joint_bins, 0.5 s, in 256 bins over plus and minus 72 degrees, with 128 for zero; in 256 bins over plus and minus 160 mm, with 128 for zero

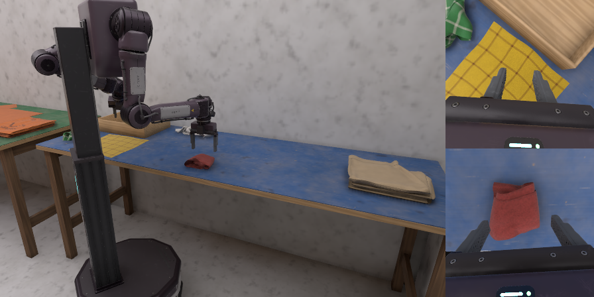R joints -8 0 -8 99 -45 -92 14, 377 -123 89, 0 -1 -100, 64 -77 1, 100. L joints -66 -2 14 135 29 -58 37, 129 422 156, 8 46 -88, 94 -32 -8, 43. Torso joints 908. Base. Camera -232 -1310 576, 48 81 -35, 86 -51 0

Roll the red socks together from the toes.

133 137 115 116 135 141 134 255 128 128 128 128 128 128 128 100 128 128 128 128
